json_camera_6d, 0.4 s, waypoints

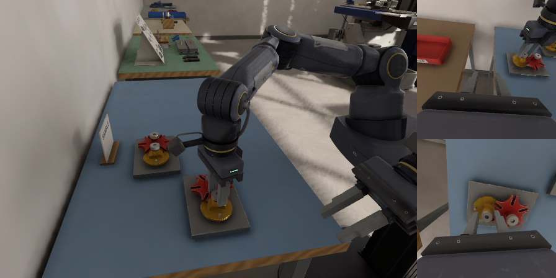R 19 120 547, -2 85 53, -43 -49 76, 35. L 207 136 404, -81 56 17, -19 -53 82, 38. Camera 465, 2 -85 -53
{"right": {"position": [0.019, 0.120, 0.547], "rotation": [-0.901, 0.215, -0.376, -0.432, -0.489, 0.758], "gripper": 0.035}, "left": {"position": [0.207, 0.136, 0.404], "rotation": [-0.549, -0.637, -0.540, -0.190, -0.534, 0.824], "gripper": 0.038}}

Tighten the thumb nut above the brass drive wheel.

{"right": {"position": [0.020, 0.119, 0.548], "rotation": [-0.912, 0.204, -0.357, -0.411, -0.493, 0.767], "gripper": 0.014}, "left": {"position": [0.207, 0.136, 0.404], "rotation": [-0.550, -0.638, -0.540, -0.190, -0.534, 0.824], "gripper": 0.038}}
